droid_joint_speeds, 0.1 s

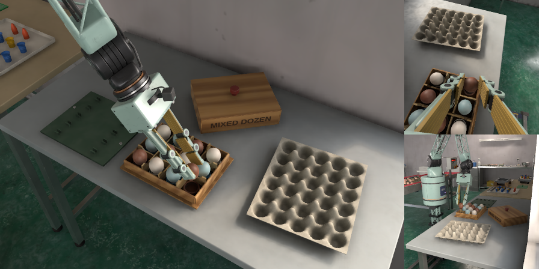R joints 31 46 115 -99 26 -35, 650 -546 108, 8 -55 -83, -99 -14 0, 39. Torso joints 230. Base. Camera 128 -903 876, 59 36 -72, 53 -85 1

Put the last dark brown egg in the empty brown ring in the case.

[0.00, 0.19, -0.01, -0.35, 0.04, 0.39, 0.81, 0.000, 0.000, 0.000, 0.00]
